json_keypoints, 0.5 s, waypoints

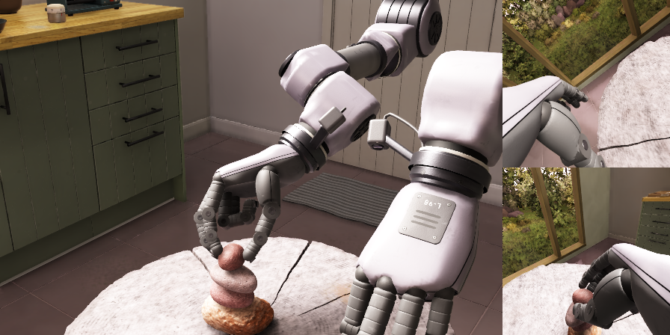R 559 -194 900, 61 24 -76, 45 -89 8, 23, tips 15 27 124, 22 64 125, 5 66 126, -12 41 59, -27 39 54. L 624 29 917, 0 0 -100, -100 0 0, 96, tips 15 12 123, 26 -105 124, 5 -106 125, -16 -106 122, -40 -102 103. Camera 1024 187 1253, -73 -56 -39, -60 80 0
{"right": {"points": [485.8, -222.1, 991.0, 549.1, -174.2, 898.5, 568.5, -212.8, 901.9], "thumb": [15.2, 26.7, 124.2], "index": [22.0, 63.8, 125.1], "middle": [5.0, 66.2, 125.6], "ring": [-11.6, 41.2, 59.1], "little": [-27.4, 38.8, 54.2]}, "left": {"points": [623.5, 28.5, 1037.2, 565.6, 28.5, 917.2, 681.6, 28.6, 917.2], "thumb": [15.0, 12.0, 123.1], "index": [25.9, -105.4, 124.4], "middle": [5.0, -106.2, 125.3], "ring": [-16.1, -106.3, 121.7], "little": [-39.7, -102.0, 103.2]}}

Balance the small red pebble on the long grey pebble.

{"right": {"points": [485.6, -222.1, 991.2, 548.3, -172.8, 898.5, 569.0, -214.2, 902.1], "thumb": [15.3, 25.7, 124.2], "index": [22.0, 65.0, 125.2], "middle": [5.0, 67.2, 125.6], "ring": [-11.4, 40.7, 59.6], "little": [-27.4, 38.8, 55.0]}}
